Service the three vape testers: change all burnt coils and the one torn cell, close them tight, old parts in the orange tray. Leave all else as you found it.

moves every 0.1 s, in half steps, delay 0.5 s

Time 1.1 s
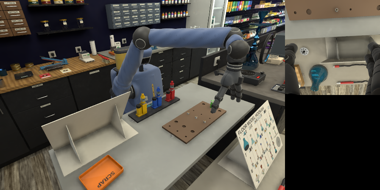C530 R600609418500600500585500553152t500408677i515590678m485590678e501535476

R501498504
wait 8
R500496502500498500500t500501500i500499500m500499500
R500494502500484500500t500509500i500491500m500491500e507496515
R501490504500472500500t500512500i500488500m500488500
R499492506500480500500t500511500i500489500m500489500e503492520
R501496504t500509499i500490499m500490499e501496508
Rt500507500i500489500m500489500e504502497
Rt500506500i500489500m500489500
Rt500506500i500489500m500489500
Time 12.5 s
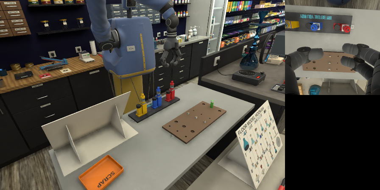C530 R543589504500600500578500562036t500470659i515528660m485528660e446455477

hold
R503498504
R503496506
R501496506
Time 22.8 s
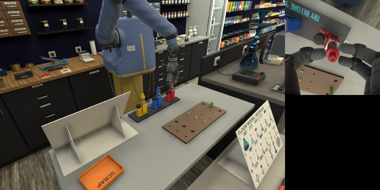C530 R551626517501600500567500574026t500475659i515523660m485523660e474480466

R500500502500566500500t500504501i500496500m500496500
R501498504500544500500t500505500i500495500m500495500
R501498504500524500500t500505500
Rt500499500i500495500m500495500
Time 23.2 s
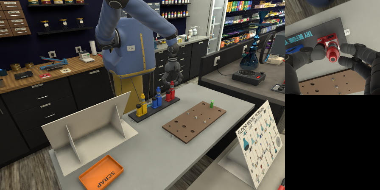C530 R551626517501600500599499511026t500475658i515523660m485523660e473485463

Ri500500501m500495500
Rt500501498i500499499m500499499
Rt500506497i500497498m500498498
R501498504500496500500t500509496i500495497m500496497
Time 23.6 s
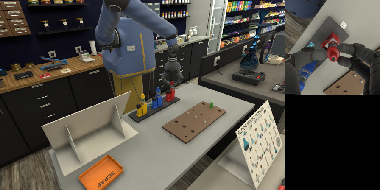C530 R550626517501600500597499475020t500478659i515520660m485520660e472487462

R501498504500478500500t500506497i500497498m500497498
R503498504500454500500i500496498m500496498e504488510
R503498504498428500500t500506497i500495498m500495498
R503496504498410500500t500507497i500494498
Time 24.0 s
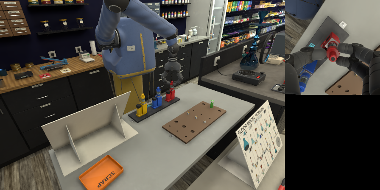C530 R550626517501600500597499474019t500477658i515519660m485518660e473487462

R501496504500404502500m500494498e502482512
R501498504500404502500
R501498504500402500500e505478515
R501498506500402500500
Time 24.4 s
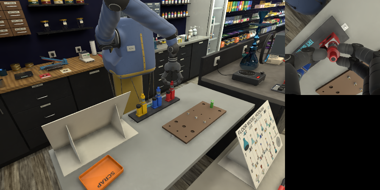C530 R550626517501600500600499506018t500478658i515519660m485518660e473485463

R501498506498402500500
R501498506498402500500e507480517
R499498504500404500500
R499498504500404502500e505480517
